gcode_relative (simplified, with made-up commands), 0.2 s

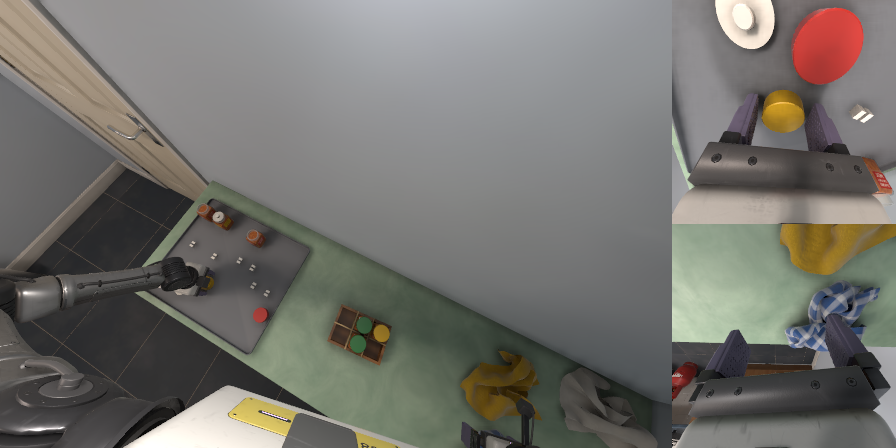R 50 -400 169, 0 0 -100, 0 -100 0, 94. L 210 486 25, 0 0 -100, 100 3 0, 59. Base. Head 15 69. Camera 214 15 884, 35 9 -93, 26 -97 0

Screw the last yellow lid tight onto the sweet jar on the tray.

T2 G91 G1 X0.0 Y0.0 Z0.0 A0.0 B0.0 C0.0 S20.3
